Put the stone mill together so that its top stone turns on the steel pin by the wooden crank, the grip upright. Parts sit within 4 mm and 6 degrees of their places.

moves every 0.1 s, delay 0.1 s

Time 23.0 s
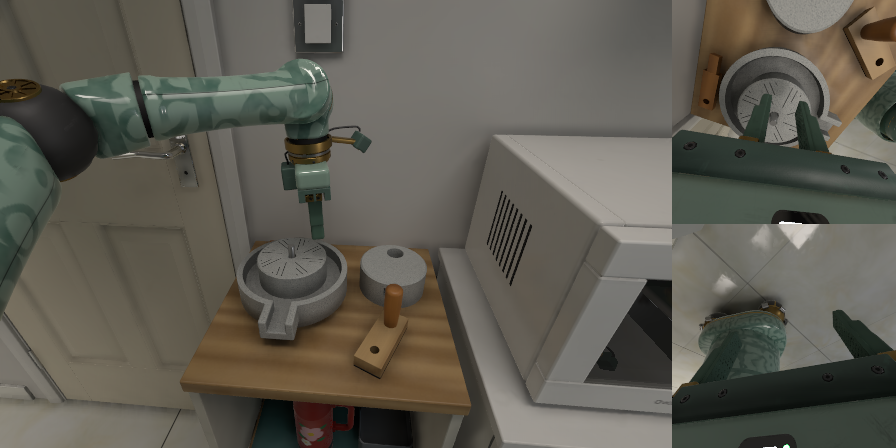C531 R595660247487597481584501446110e544620216 L493574368505600501509501400030e427522328 E532530

L552514498500517502540e552505505
L551518498500516502527
L548520498501515502500
L537522498501513501500
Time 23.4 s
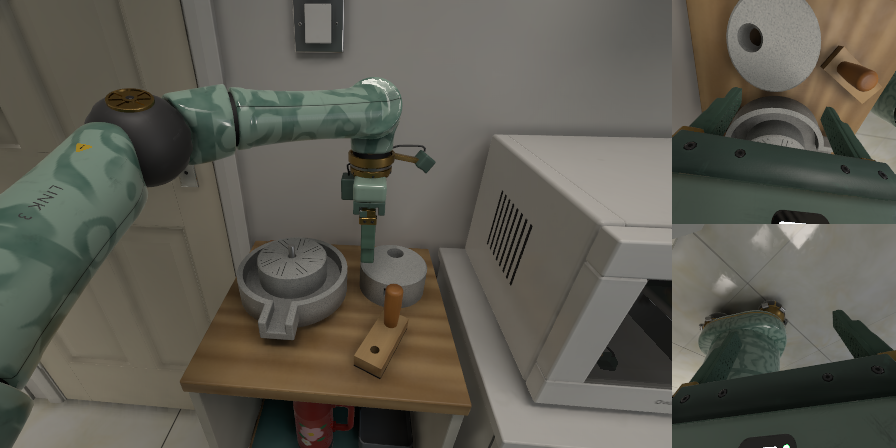C531 R594660247487597481584501446110e544620216 L515581367501600499485499401096e449524330 E532530

L524519499501510501500
L510512500
L503504500
hold
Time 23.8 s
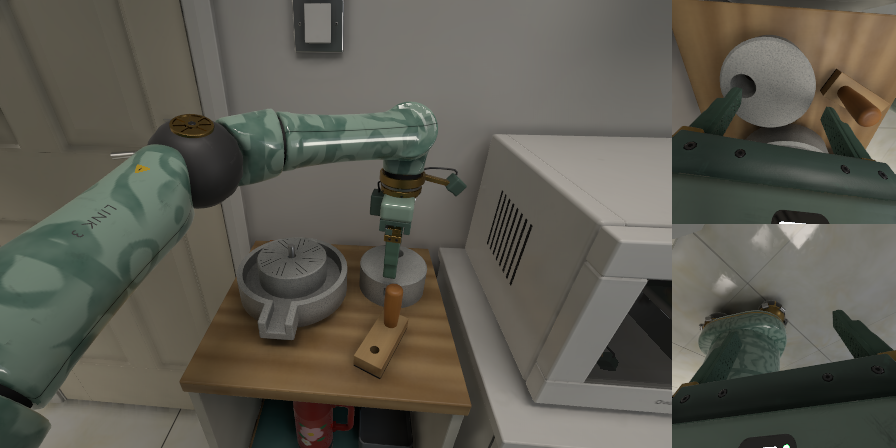C531 R594660247487597481584501446110e544620216 L524587367499600500474499403096e462530329 E532530

hold
hold
L501508499500501500500
L501517499
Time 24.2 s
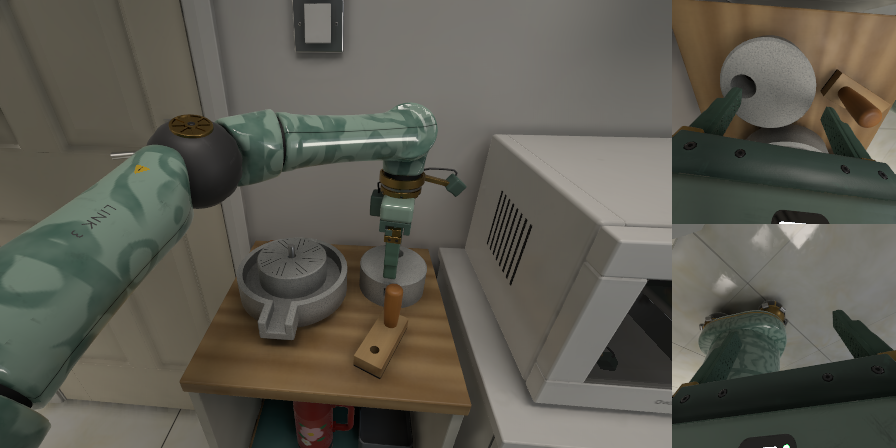C531 R594660247487597481584501446110e544620216 L524588367500600500474500403096e462530330 E532530

L501523499
L500522500
L499520500
L499518500
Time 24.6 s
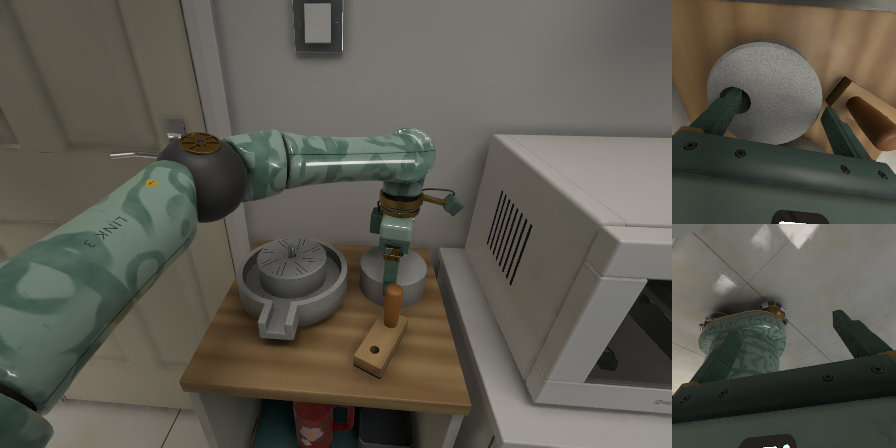C531 R594660247487597481584501446110e544620216 L524597367500600500473500404096e462534330 E532530

L499510500
L500503499
hold
L500499499500500499460
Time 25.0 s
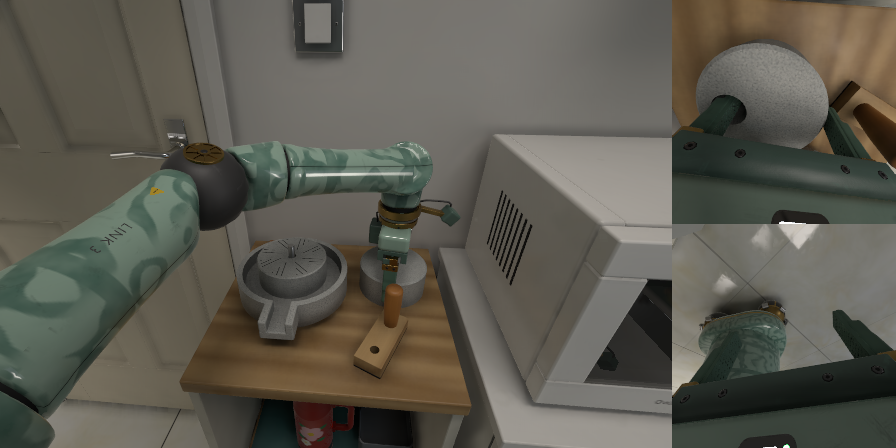C531 R594660247487597481584501446110e544620216 L524601367500600500473500404096e462537331 E532530

L500499500500500499460
L499499501500500500460
L499499500500500500490
L499499500500500500490
L499499500500500500490
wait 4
L499490500
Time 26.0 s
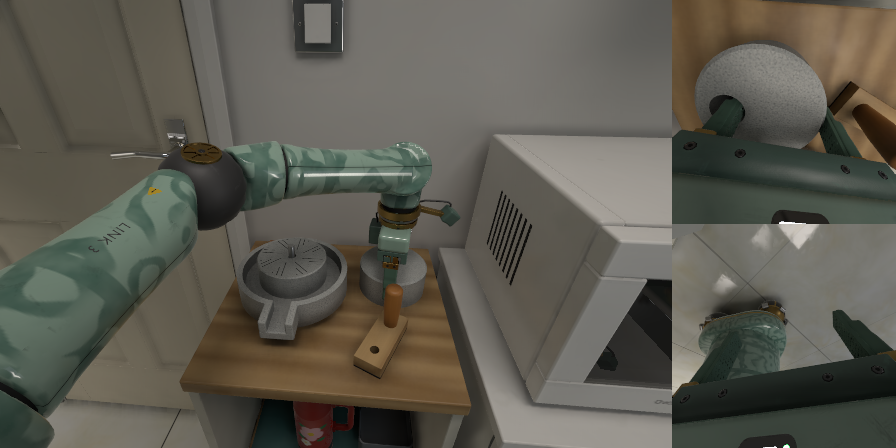C531 R594660247487597481584501446110e544620216 L524601367501600500473500404081e461537331 E532530

L499480500e502487498
L499467500500498500500
L498455499502498499500
L494445498503498499500
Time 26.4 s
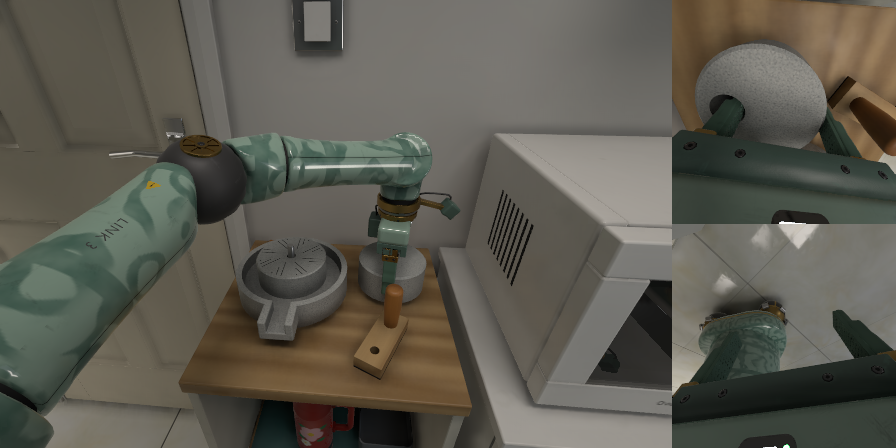C531 R594660247487597481584501446110e544620215 L523596366499600498474498403081e462534330 E532530

L489444499502497499500
L483447498502497499500
L478453497502497500500
L472457497502497499500
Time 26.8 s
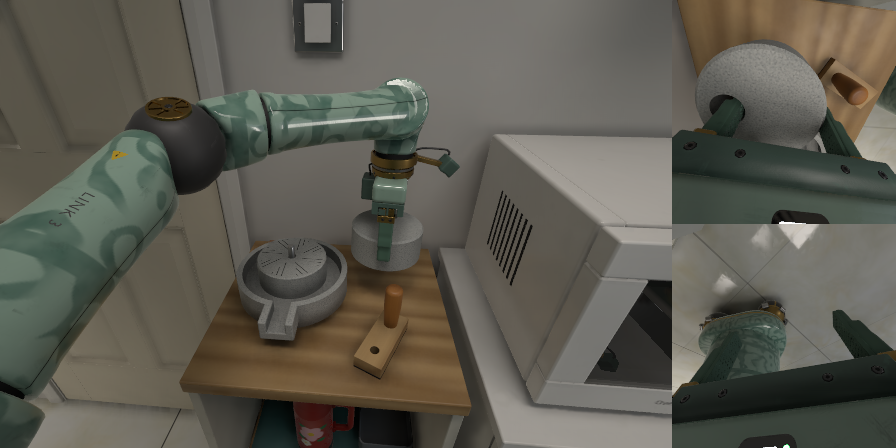C531 R594660247487597481584501446110e544620215 L519578366500600498478498402081e457524329 E532530

L467461496502497499500e468480496
L462467496502497499500e463482495
L459473495502497500500e461486494
L456480495502497500500e457492493
